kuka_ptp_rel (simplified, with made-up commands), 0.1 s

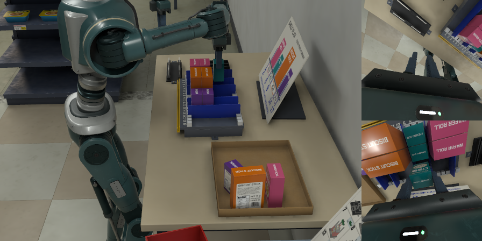R joints 98 0 -104 73 -77 80 85, 474 60 1034, -1 0 -100, 25 97 -1, 49. L joints 90 84 -78 131 98 -99 54, 315 331 1102, 0 0 -100, 11 -99 0, 24. Torso joints 479. Base. Camera -88 -1566 1797, 21 83 -51, 97 -26 -3

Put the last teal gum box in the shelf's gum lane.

R: PTP_REL {A1 -0.03, A2 -0.08, A3 -0.02, A4 -0.09, A5 0.00, A6 0.00, A7 -0.01}
R: GRIP(44.7)
L: PTP_REL {A1 -0.02, A2 0.04, A3 -0.01, A4 -0.03, A5 -0.01, A6 0.02, A7 -0.07}
